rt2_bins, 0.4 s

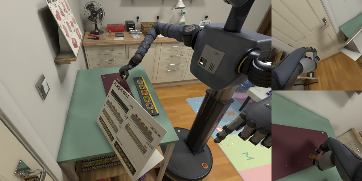R 441 -463 68, 0 -1 -100, 74 -68 1, 2, tips 15 34 124, 16 58 125, 7 44 64, -9 41 57, -21 40 52. L 398 384 413, 0 0 -100, -100 0 0, 0, tips 33 -78 94, 28 -110 121, 5 -40 64, -10 -38 59, -22 -37 55. Base. Camera 729 474 718, -31 -72 -62, -93 37 3

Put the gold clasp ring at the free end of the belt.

0 58 115 127 128 128 213 255 128 128 128 128 128 128 128 128 127 128 129 127 128 129 127 128 128 128 128 128 128 255 128 128 128 128 128 128 128 128 128 128 128 128 128 128 128 128 128 128
